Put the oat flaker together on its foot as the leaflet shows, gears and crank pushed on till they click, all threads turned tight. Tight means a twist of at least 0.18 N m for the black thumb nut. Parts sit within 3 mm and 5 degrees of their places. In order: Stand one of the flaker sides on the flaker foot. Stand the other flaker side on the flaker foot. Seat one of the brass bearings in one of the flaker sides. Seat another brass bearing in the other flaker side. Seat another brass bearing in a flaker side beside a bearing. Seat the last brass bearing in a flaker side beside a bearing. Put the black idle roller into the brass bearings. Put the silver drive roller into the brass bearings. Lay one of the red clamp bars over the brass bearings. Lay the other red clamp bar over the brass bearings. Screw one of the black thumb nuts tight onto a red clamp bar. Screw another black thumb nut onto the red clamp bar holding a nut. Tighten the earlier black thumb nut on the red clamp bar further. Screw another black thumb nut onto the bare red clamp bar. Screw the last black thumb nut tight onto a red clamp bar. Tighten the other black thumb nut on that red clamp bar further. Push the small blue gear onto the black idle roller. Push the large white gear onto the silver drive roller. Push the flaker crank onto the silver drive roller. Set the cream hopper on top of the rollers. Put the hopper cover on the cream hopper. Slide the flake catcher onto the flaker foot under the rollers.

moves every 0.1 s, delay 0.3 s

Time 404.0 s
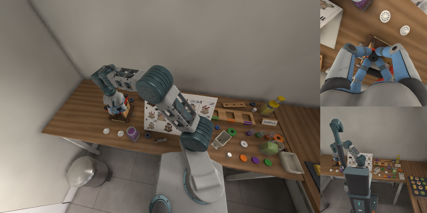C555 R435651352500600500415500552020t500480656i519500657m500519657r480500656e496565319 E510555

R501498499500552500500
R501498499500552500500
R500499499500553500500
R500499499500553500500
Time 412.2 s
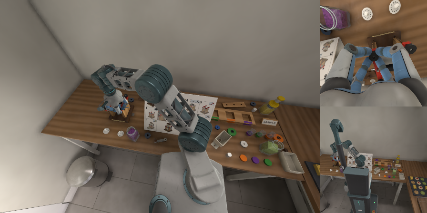C555 R435651352500600500471500596019t500481657i520500656m500519657r481500657e495564318 E510555

R499499499500556500500
R499499499500556500500
R499499499500556500500
R500499499500556501500
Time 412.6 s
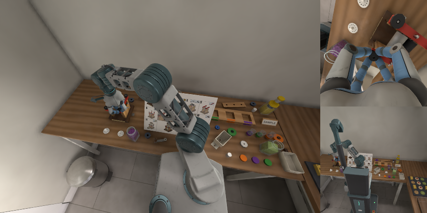C555 R435651352500600500551500586019t500481657i520500656m500519657r482500657e494563318 E510555

R500499499500557501500
R500499500500553500500
R500499500500533500500
R500499500500512500500
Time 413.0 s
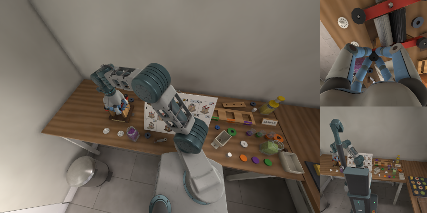C555 R435651352500600500598500521019t500481657i520500656m500519657r482500657e493562317 E510555

R500499500500502500500
hold
Rt500507497i491499495m500489494r509499495
R500498500500497500500t500502499i497500498m500496498r503500498
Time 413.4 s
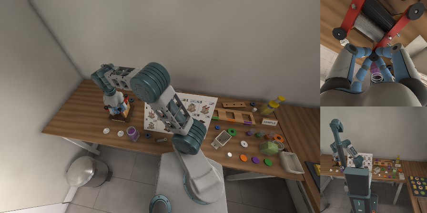C555 R435651352500600500596500471019t500481657i520500656m500519657r482500657e492561316 E510555

R500498500500491500500t500499500i501500500m500501500r499500500
R500498500500473500500t500497500i503500500m500503500r497500500
R500499500500455500500t500495500i505500500m500505500r495500500
R500499500500446500500t500494500i506500500m500507500r493500500
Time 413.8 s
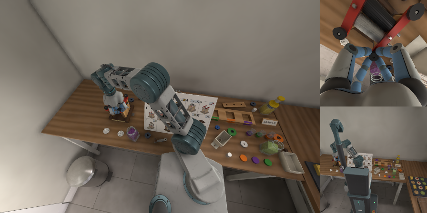C555 R435651352500600500596500474020t500480657i521500656m500519657r481500657e492561316 E510555

R500500500500444500500
R501500500500443501500i502500501m500503500
R501500500500443501500i500500501
R501500500500444500500e504505503
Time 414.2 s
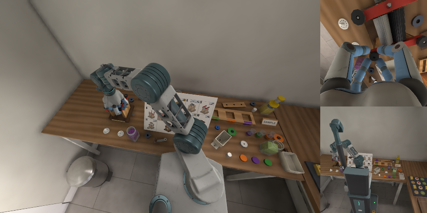C555 R435651352500600500593500538032t500474657i526500657m500525657r475500657e493562317 E510555

R500500500500444500500
R500500500500444500500
R500500500500444500500
R500500499500444500500
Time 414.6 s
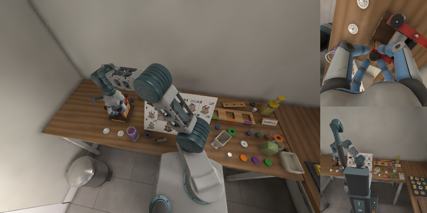C555 R435651352500600500534500594035t500473657i527500658m500527657r473500657e494563318 E510555

R500500500500444500500
R500500500500444500500
R500500500500444500500
R501500500500444500500
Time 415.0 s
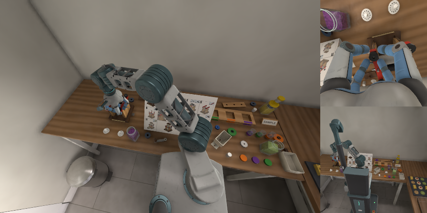C555 R435651352500600500454500589035t500473657i527500658m500527657r473500657e495564318 E510555

R501500500500444500500
R500500500500443500500
R500500500501443500500
R500500500501444500500e503504500
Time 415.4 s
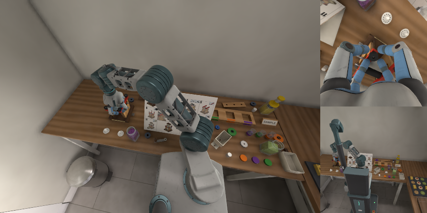C555 R435651352500600500403500526035t500473657i527500658m500527657r473500657e496565319 E510555

R500499499500444500500
R500499500500444500500
R500500500500444500500
R500500500500444500500
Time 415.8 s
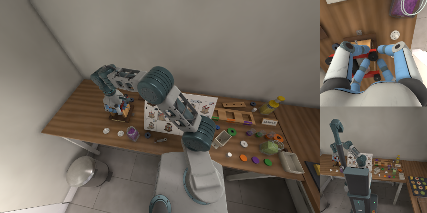C555 R435651352500600500416500446035t500473657i527500658m500527657r473500657e496567319 E510555

R500500500500444500500
R500500500500444500500
R500500500500444500500
R501500500500444500500
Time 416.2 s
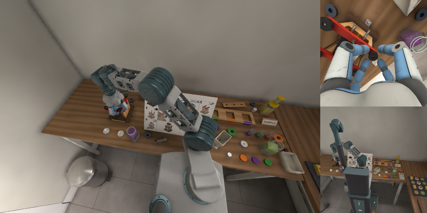C555 R435651352500600500483500401035t500473657i527500658m500527657r473500657e497568320 E510555

R501500500500447501500
R500499500500467501500e504504501
R500499500501488500500
hold
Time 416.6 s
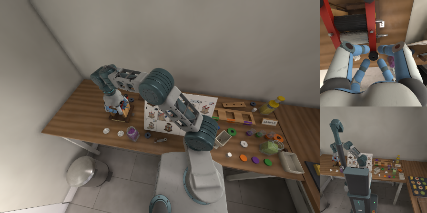C555 R435651352500600499561499420035t500473657i527500658m500527657r473500657e497569320 E510555

R500500499500500500500
R500500500
hold
Rt500504500i495500500m500495500r504500500
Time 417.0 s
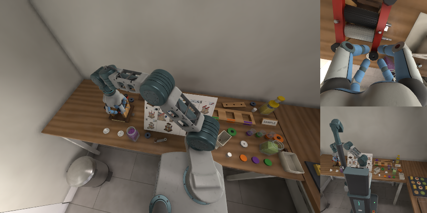C555 R435651352500600500575500434035t500473657i527500658m500527657r473500657e498570320 E510555

hold
R500501500t500504500i495500500m500495500
Rt500504500i495500500m500495500r504500500
Rt500504500i496500500m500496500r504500500
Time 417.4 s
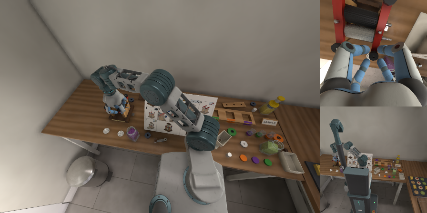C555 R435651352500600500575500434032t500475657i525500658m500525657r474500657e498570320 E510555

Rt500504500i500500499
Rt500501499i496500498m500497498r501500499
Rt500505498i490500496m500491496r506500497
Rt500507496i487500494m500489494r509500495
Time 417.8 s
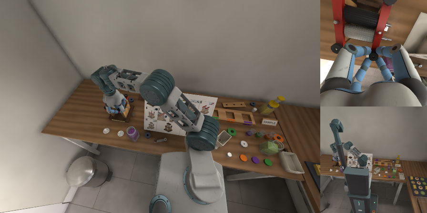C555 R435651352500600500575500434023t500479658i522500658m500521658r479500657e498570320 E510555

R500500500500503500500i488500495r508500496
R500500499500509500500m500490495
R500499499500527500500
R500499500500545500500
R500499500500554500500t500507497i488500494m500489495r509500496
R500499500500556500500t500508496i486500493m500487494r511500495
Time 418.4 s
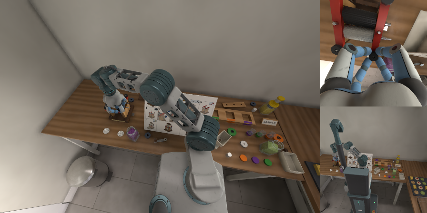C555 R435651352500600500571500430021t500479657i520500657m500520657r480500656e497570320 E510555

R500499500500557500500t500509496i485500493m500486494r512500495
R500499500500557500500m500486493
R501499500500556500500
R501499499500556500500
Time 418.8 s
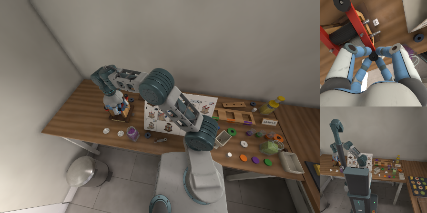C555 R435651352500600500506500400021t500479657i520500657m500519657r480500656e497569320 E510555

R501499499500556500500
R501499500500556500500
R501499499500557500500e500500500
R501499499500557500500
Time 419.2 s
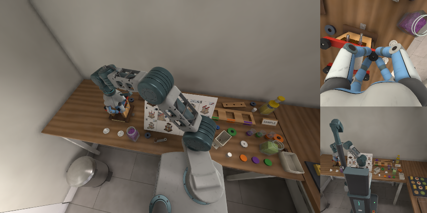C555 R435651352500600500430500428021t500479657i519500657m500519657r480500656e496567319 E510555

R501499499500556500500
R501499499499556500500
R501499499499556500500
R501499499500556500500
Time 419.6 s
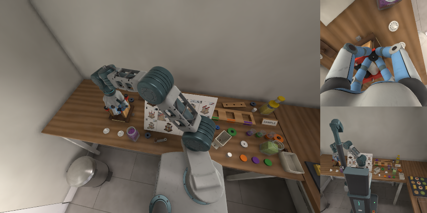C555 R435651352500600500400500503021t500480656i519500657m500519657r480500657e496567319 E510555

R501499499500556500500
R501499499500556500500
R501499499500556500500
R500499499500557500500
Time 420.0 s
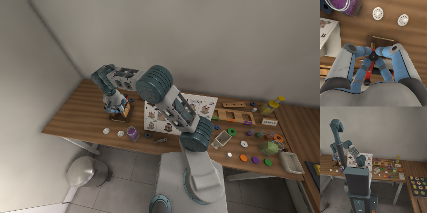C555 R435651352500600500435500576021t500480657i520500657m500519657r480500657e495565318 E510555

R500499499500557500500
R500499499500556500500
R500499499500556500500
R500499499500556501500e501499500
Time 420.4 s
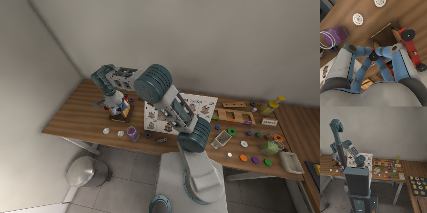C555 R435651352500600500512500599021t500480657i520500657m500519657r480500656e494564318 E510555

R500499499500556501500
R500499499500556500500
R502499500500557499500
R505500500499554499500t500502499i484500492m500480491r511500494
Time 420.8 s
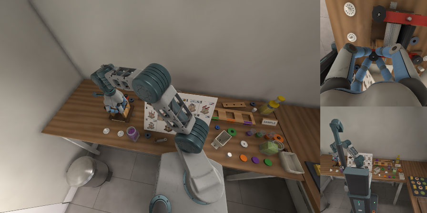C555 R435651352500600500581500558021t500480656i520500657m500519657r480500656e494563317 E510555

R509500500499536499500t500501499
R513501499499516498500
R512500499
Rm500480491
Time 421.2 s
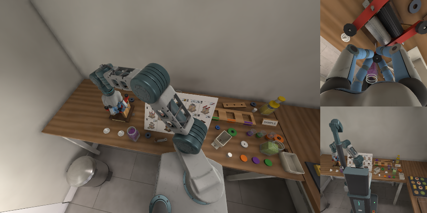C555 R433651352498600501599502484025t500487653i521500658m500531660r486500654e493562316 E510555

Ri488500494m500486494r506500497
R507500499500498499500t500501500i496500498m500495498r502500499
R507499499500491498500t500499500i501500500m500501500r499500500
R507499499499473498500t500497500i503500500m500503500r497500500
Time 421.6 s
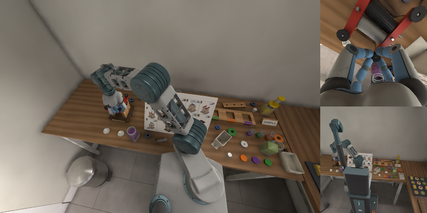C555 R434651352499600500596501471021t500486653i520500657m500525659r484500654e493561316 E510555

R505500500499455499500t500496500i504500500m500505500r496500500
R504501501500445500500
R502500501500443500500
R500500500500443500500t500501499
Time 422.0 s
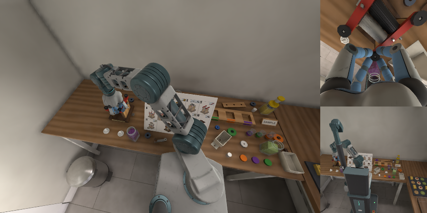C555 R434651352500600500599500489025t500483654i522500658m500526659r481500655e493561316 E510555

R500500499500444500500
R501500500500444500500
R501500500500444500500
R497499501501443501500r501500500
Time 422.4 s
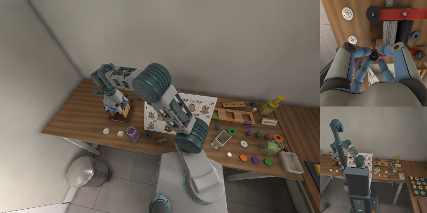C555 R434651352500600500576500565032t500480655i525500658m500530659r479500655e494562317 E510555

R491499502501441502500t500501500i495500498e502506502
R485499500500440503500i488500497
R484500496500439502500i485500496m500505501
R497501499501442500500t500499501i497500499m500501500r499500500
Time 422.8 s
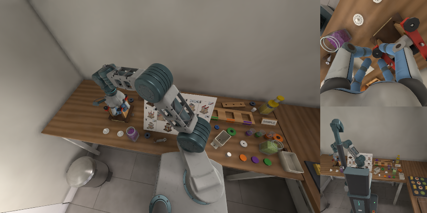C555 R437651352502600499507501600029t500481654i535500660m500528659r479500655e494563318 E510555

R501499501501443501500i502500500
R500500501500443500500r503500499
R501500501500443500500
R501500501500444500500
